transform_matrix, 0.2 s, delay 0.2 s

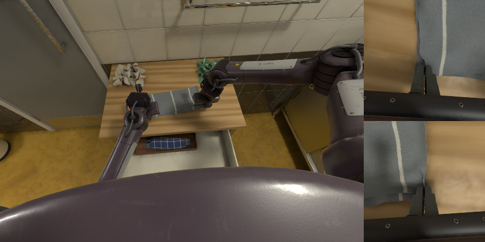R 549 -157 144, 29 4 -96, 10 -99 -1, 2. L 514 109 144, 30 0 -96, 7 -100 3, 2. Base. Camera 120 -8 786, 47 -5 -88, -11 -99 0
right matrix: 0.951 0.103 0.291 0.549 0.095 -0.995 0.040 -0.157 0.293 -0.011 -0.956 0.144; gripper: 0.002
left matrix: 0.952 0.074 0.296 0.514 0.079 -0.997 -0.005 0.109 0.294 0.028 -0.955 0.144; gripper: 0.002
base: 0.000 0.000 0.000

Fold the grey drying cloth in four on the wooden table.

right matrix: 0.955 0.054 0.293 0.518 0.045 -0.998 0.035 -0.158 0.294 -0.021 -0.956 0.143; gripper: 0.003
left matrix: 0.954 0.030 0.297 0.499 0.034 -0.999 -0.010 0.110 0.297 0.020 -0.955 0.143; gripper: 0.003
